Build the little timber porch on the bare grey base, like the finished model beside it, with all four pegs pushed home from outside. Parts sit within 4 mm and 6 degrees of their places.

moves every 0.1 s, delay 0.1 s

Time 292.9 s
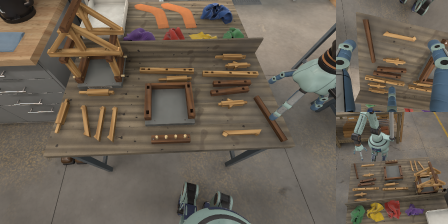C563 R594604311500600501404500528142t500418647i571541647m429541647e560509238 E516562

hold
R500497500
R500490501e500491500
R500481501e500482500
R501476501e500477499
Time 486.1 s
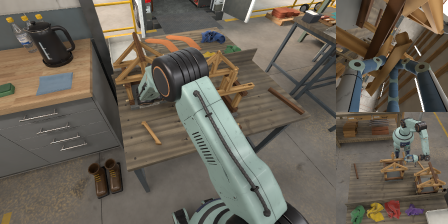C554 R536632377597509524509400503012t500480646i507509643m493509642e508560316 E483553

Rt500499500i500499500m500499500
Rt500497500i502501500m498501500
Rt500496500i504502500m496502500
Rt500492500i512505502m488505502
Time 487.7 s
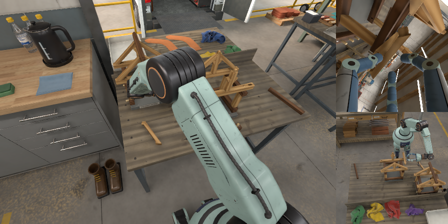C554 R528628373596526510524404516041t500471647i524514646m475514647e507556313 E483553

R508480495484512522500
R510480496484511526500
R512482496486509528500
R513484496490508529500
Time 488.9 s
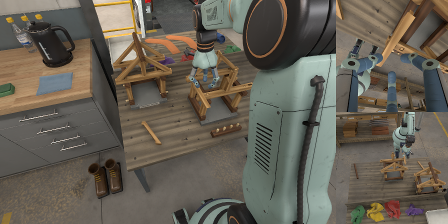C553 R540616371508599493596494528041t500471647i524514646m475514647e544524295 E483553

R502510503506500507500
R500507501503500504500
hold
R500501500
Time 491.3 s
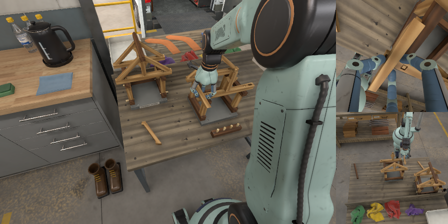C554 R541632372501600502596499527027t500478647i519512647m482511647e545525297 E483553

Rt500507495i494494495m507494494
Rt500512493i489491492m511490491
Ri488492493m512491492
R500498500t500514494i489492494m511491494
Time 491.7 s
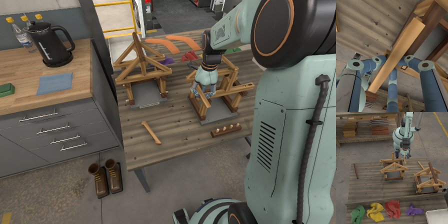C554 R541632372501600501596499527021t500479646i514510644m487510644e545525296 E483553

R500492500
R500485500m506492496
R501479500
R504474500500501500500
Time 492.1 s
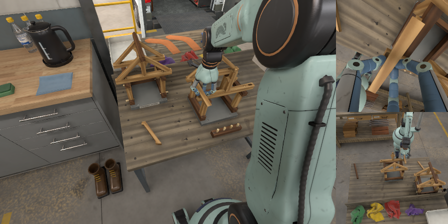C554 R541629372501600502596499527014t500479646i508509642m493509642e545524295 E483553

R510467501498505501500
R516461503496512503500
R523457505494520505500
R528457506492526506500i496492497m504491496
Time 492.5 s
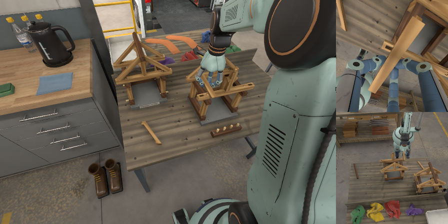C554 R546612372498600498599503514014t500479646i508509642m493509642e549522292 E483553

R531462507491530507500
R533469508491531508500
R535479509490530508500
R537486510490529508500
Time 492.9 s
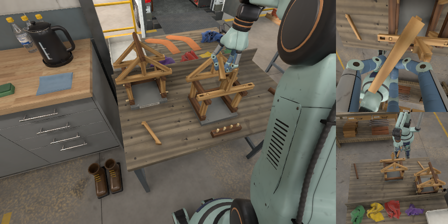C554 R560596375483598489594513469014t500479646i508509643m493509642e557526298 E483553

R538491512489529509500
R540495512489529510500
R541498511489528510500
R540500510489526510500
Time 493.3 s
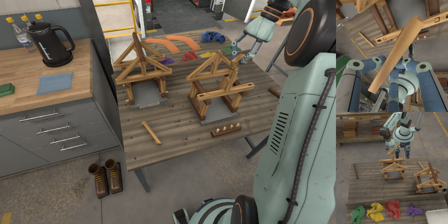C554 R576592380463592485569516430014t500479646i508509643m493509642e572538309 E483553

R535507509490522510500
R528515509492519509500
R520527507492517508500
R513536505492516508500
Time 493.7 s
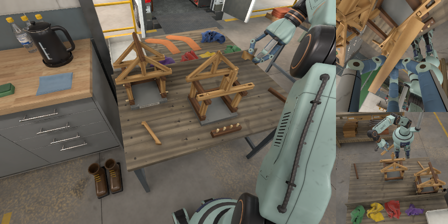C554 R590596384446583488540513409014t500479646i508509643m493509642e585551315 E483553

R507540504494512507500
R503539503496509505500
R501531502m503490496
R500521500
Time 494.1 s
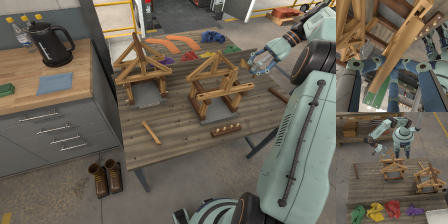C554 R592612385436577490524507403014t500479646i508509643m493509642e589557317 E483553

R499511500
Ri496493496m505492496
R500500500
hold
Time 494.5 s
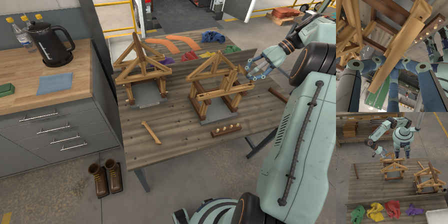C554 R592616385437577491524508403014t500479646i508509642m493509642e589557317 E483553

hold
R499501499501501500500
R498503498502503500500
R497503497502503500500
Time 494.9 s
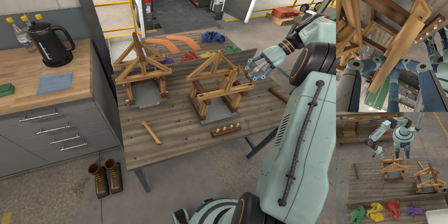C554 R592617385437577492523509403014t500479646i508509642m493509642e588555316 E483553

R497503497502503500500
R499504499
R500503500
R500504500
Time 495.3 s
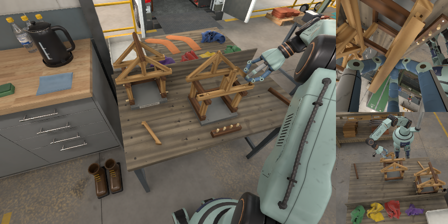C554 R591619385436577496519511402014t500479646i508509642m493509642e587552315 E483553

R500504500
R500505500
R500506500
R500507500
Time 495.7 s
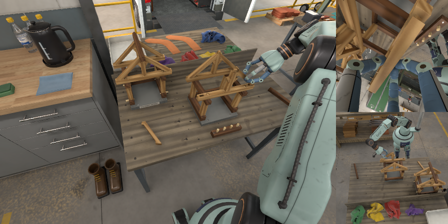C554 R591620385436577496519511402014t500479646i508509642m493509642e587553315 E483553

R500507500
R501507500
R501504500
R500502500
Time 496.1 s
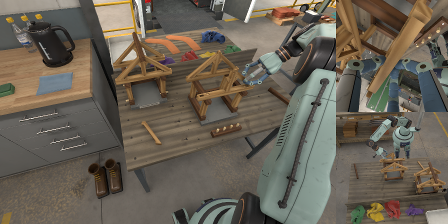C554 R591623385436577496519511402014t500479646i508509642m494509642e588554315 E483553

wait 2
Rt500510496i497495498m503494497
Rt500504498i499498499m501498499
Rt500499500i501501500m499500500
Rt500497500i503502500m497501500
Rt500495500i505502500m495502500
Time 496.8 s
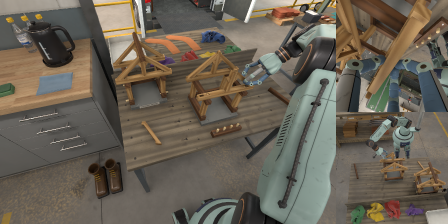C554 R591623385436577496519511402017t500476647i509510642m493510642e588554315 E483553

Rt500491500i514505503m485505503
Rt500494500i513504504m484505504
Rt500498500i511503504
R501499500i506501502m493501502
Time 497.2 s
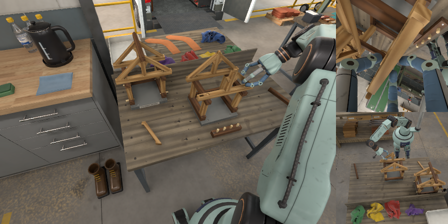C554 R591624385436577496519511402038t500469647i520514645m479514645e588554315 E483553

R506493500i504501501
R510487501
R513484501500499500500
R512481501501498499500
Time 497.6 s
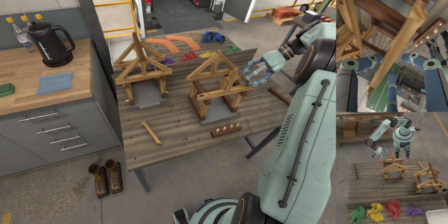C554 R595619385437577496520511403043t500470647i525515646m475515646e590555315 E483553

R505475498501497498500
R495469495501495497500
R482463490502492495500
R470461485502490493500
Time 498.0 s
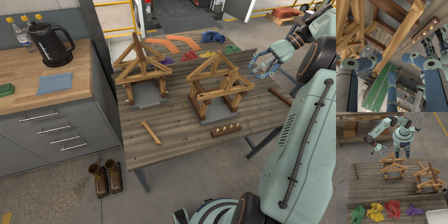C554 R593606382441581493528512405043t500470646i525515646m475515646e586549312 E483553

R458466483503488492500
R450475483503486492500
R444483484503485492500
R442491485504484492500
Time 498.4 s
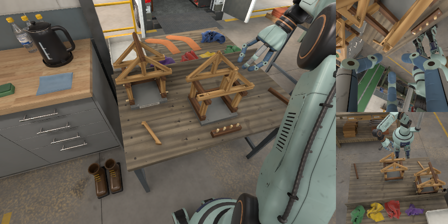C554 R573594375454588486548512413043t500470646i525515646m475515646e569532303 E483553

R440496485505483492500
R440499484505482492500
R440500484506481493500
R441501484506480493500
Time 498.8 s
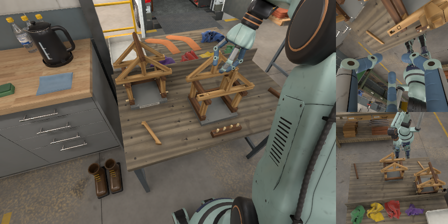C554 R546594368469594483571511430043t500470646i525515646m475515646e554523293 E483553

R442504483507479493500
R442507483507478494500
R443513483507477495500
R446521484508477495500
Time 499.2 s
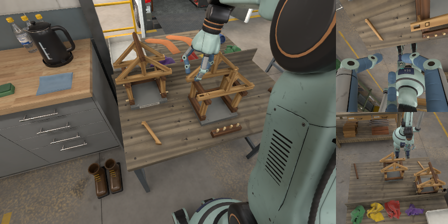C554 R521597360484598486591509459043t500470646i525515646m475515646e543519286 E483553

R452531486508477496500
R457539488507477497500
R462546490507478498500
R468550491507479499500
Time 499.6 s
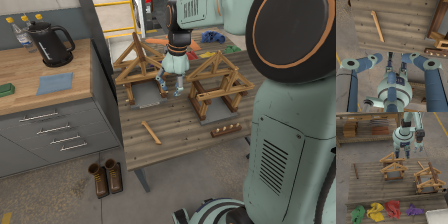C554 R502614355494600493600505494043t500470646i525515646m475515646e536519285 E483553

R472553492507479499500
R475554493507479500500
R478555494507480500500
R480556494506481500500
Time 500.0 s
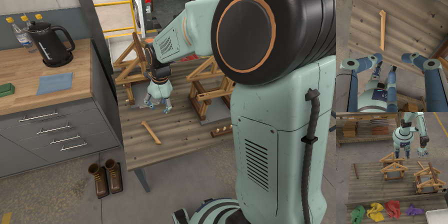C554 R490638352497600502596503526043t500470646i525515646m475515646e528524291 E483553

R482556494505482501500
R484555495505484502500
R487548496505486502500
R491541497504489501500
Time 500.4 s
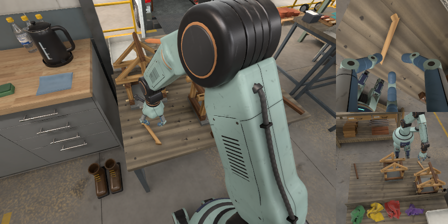C554 R483662350494599508587501550043t500470646i525515646m475515646e519534299 E483553

R494531499503492501500
R496522499502494501500
R498511499
hold
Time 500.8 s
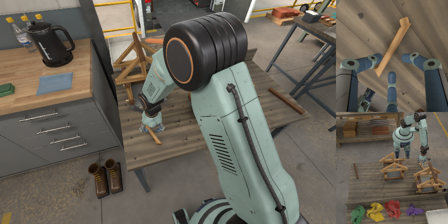C554 R480672350492599511582500557043t500470646i525515646m475515646e515539303 E483553

R501500500500500500500
hold
hold
R500506501
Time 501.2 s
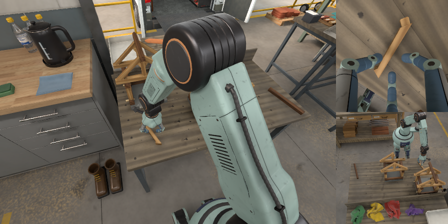C554 R481672350492599511582500558043t500470646i525515646m475515646e515539303 E483553

R500512501
R500516502
R500517502
R500516501499500500500
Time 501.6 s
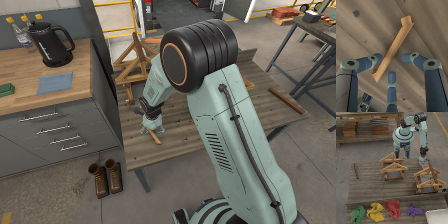C554 R481679351493599510582500557043t500470646i525515646m475515646e513543307 E483553

R499513502
R499513501
R499511501
R499507501
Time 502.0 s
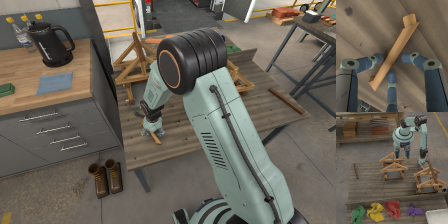C554 R480684351493599510582501557043t500470646i525515646m475515646e512548309 E483553

hold
R500500500
Rm499501500
Rt500506500i496497500m504498500
Rt500512500i490494500m509495500
Rt500512500m509495500
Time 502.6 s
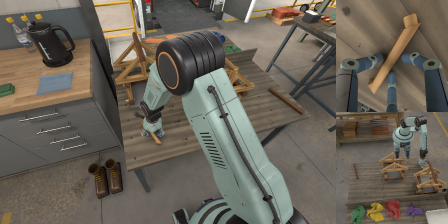C554 R480685351493599510582501557039t500473647i524514646m476514646e512548310 E483553

Rt500512500i490494500m510494500
Rt500501500i498498500m503498500
Rt500505497i495495497m505496497
Rt500510494i490492493m509492493
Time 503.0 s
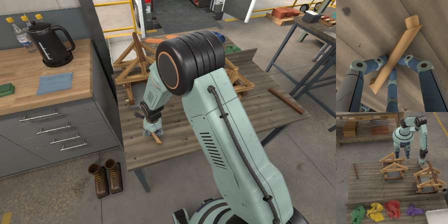C554 R480685351492599510582501557023t500480648i516511647m484511647e512548310 E483553

Rt500514493i487490491m512491492
R500499500i490491493m509492494
R500492500t500515494i491491495m509492495
R500484500i492491495m508492495
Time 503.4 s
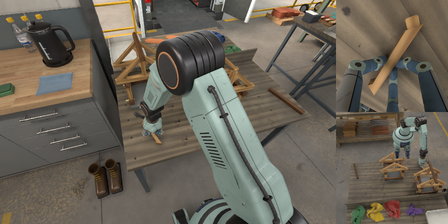C554 R480684351493599510582501557014t500481647i509509643m490509643e512547309 E483553

R500478500
R500476500
R500477499
R500480500
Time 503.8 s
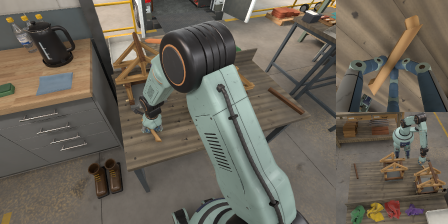C554 R480675351492599510582501558013t500481647i507510643m493510642e515541305 E483553

R500489500
R500497500
hold
hold
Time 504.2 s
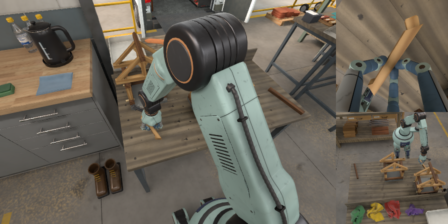C554 R480670351492599510582501558013t500481647i507510643m493510642e516539303 E483553

B501502500
B502507500
B505514500
B507521500
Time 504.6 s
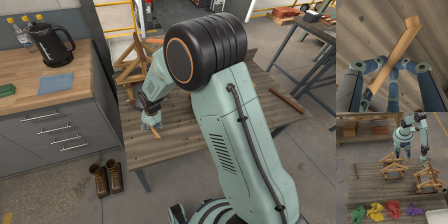C554 R480670351492599510582501558013t500481647i507510643m493510642e515539303 E483553

B509527500
B510530500
B510531500
B510531500
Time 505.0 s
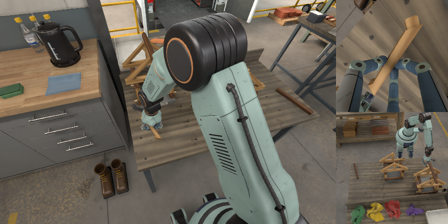C554 R480670351492599510582501557013t500481647i507510643m493510642e516539303 E483553

B510529500
B509526500
B507521500
B504513500
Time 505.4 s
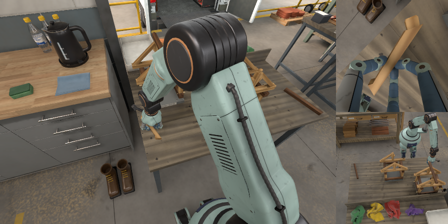C554 R481671351493599510582500557013t500481647i507510643m493510642e516539303 E483553

B501505500
Rt500514493i495491495m505491496
hold
hold
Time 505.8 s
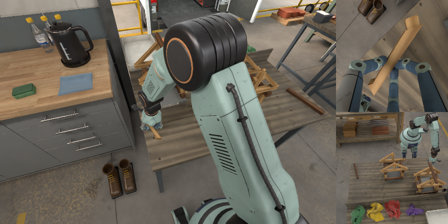C554 R480670351492599510582501558012t500481647i507509643m493509642e515539303 E483553

hold
hold
hold
R502495500498504500500
